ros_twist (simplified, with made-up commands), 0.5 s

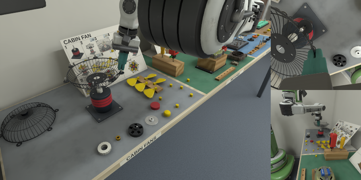R 696 -105 210, 13 26 -96, -47 -83 -29, 2. Base. Camera 175 215 531, 65 -48 -59, -63 -78 -7

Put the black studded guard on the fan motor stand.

twist: {linear: {x: 0.002, y: 0.000, z: -0.106}, angular: {x: 0.00, y: 0.00, z: 0.00}}
gripper: {position: 0.000}
cmd_vel: {linear: {x: 0.000, y: 0.000}, angular: {z: 0.000}}
